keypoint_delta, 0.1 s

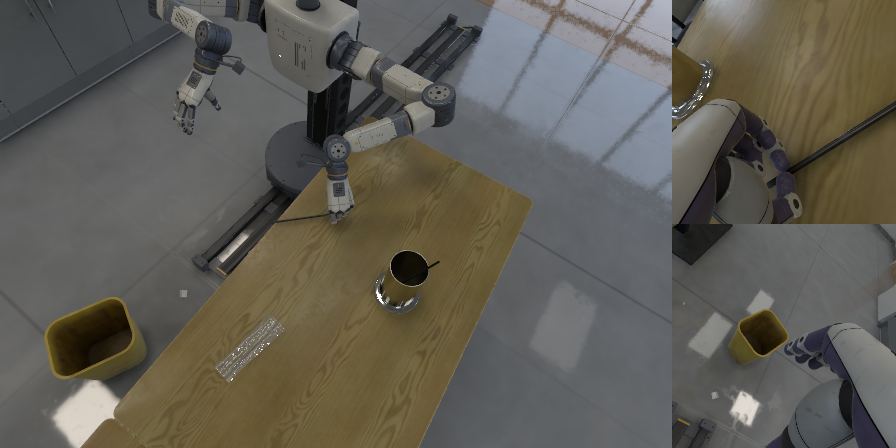R -311 891 859, 0 100 0, -59 0 -81, 96, tips 15 -12 123, 21 106 124, 4 106 125, -13 107 122, -28 104 102. L 73 1094 674, 0 100 -1, -16 1 99, 0, tips 18 -36 106, 19 -53 108, 7 -45 64, -10 -41 58, -22 -41 52. Base. Camera 1858, 7 86 51, 100 -8 0

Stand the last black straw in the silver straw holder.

R500500500 L493471503513501493511499492t500497499i500503498m500500500r500500500l501501500 B500500500
